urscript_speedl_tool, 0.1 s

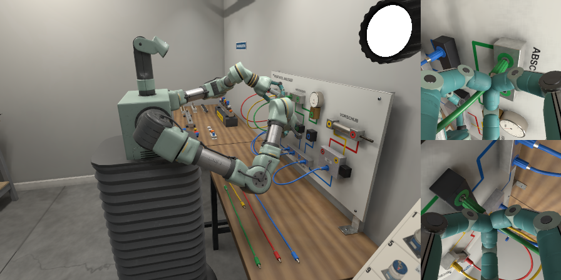R 338 352 1041, 38 57 73, -93 24 29, 0, tips 0 -5 134, 8 2 136, -7 2 136. L 330 224 1117, 87 49 0, 42 -74 53, 0, tips 0 9 133, 9 -3 132, -6 -3 132. Base. Camera 610, -1 35 93, 100 4 0

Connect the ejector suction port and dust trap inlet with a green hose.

speedl(in_tool([0.002, -0.028, 0.011, 0.00, 0.00, 0.00]), a=5) # right
rq_move(199) # right
set_thumb([0.000, 0.000, 0.000]) # right
set_index([0.000, 0.000, 0.000]) # right
set_middle([0.000, 0.000, 0.000]) # right
speedl(in_tool([0.006, 0.015, 0.027, 0.00, 0.00, 0.00]), a=5) # left
rq_move(220) # left
set_thumb([0.000, 0.000, 0.000]) # left
set_index([0.000, 0.000, 0.000]) # left
set_middle([0.000, 0.000, 0.000]) # left
set_base([0.000, 0.000, 0.00])
